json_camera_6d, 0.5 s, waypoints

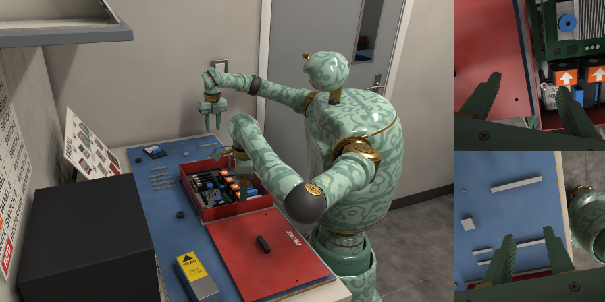R -58 -99 1434, 0 88 47, 93 -17 32, 35. L 48 122 1045, 0 89 47, -1 -47 89, 68. Base. Camera 703, 1 -89 -46
{"right": {"position": [-0.058, -0.099, 1.434], "rotation": [-0.367, -0.433, 0.824, 0.930, -0.173, 0.323], "gripper": 0.035}, "left": {"position": [0.048, 0.122, 1.045], "rotation": [-1.000, 0.003, -0.004, -0.005, -0.466, 0.885], "gripper": 0.068}, "base": [0.000, 0.000, 0.000]}

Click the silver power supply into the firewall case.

{"right": {"position": [-0.058, -0.099, 1.434], "rotation": [-0.367, -0.433, 0.823, 0.930, -0.173, 0.323], "gripper": 0.035}, "left": {"position": [-0.011, 0.197, 0.901], "rotation": [-0.837, -0.256, 0.483, 0.547, -0.381, 0.745], "gripper": 0.068}, "base": [0.000, 0.000, 0.000]}
